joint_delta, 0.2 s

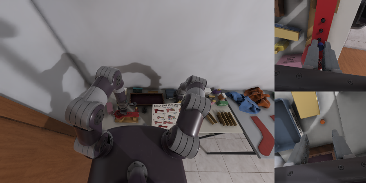R joints 26 65 26 60 0 30 -110, 480 -395 875, 0 0 -100, -99 10 0, 50. L joints -18 26 51 101 17 2 90, 323 103 936, -1 -1 -100, -100 1 1, 14. Torso joints 863. Base. Head 0 56. Camera 14 -2 1727, 56 0 -83, 0 -100 0

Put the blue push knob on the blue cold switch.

R500499500501500500500500 L499508494499499500502495 B500500500
